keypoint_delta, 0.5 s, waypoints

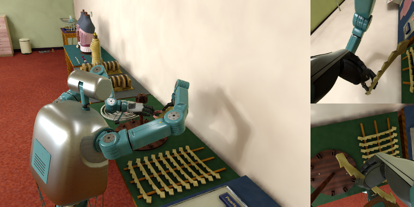R 90 673 1263, -69 59 42, 49 81 -33, 20, tips 14 28 124, 21 62 125, 5 63 126. L -3 638 1172, 75 55 36, -66 61 44, 17, tips 15 -31 125, 21 -63 125, 4 -63 125. Base. Camera 950, 2 44 90, 100 -4 0

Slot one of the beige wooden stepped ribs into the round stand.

R499499500507512496493488506t503516495i500491497m500492497 L500500499499504501504498497t499500500i500500500m499500500 B500500500
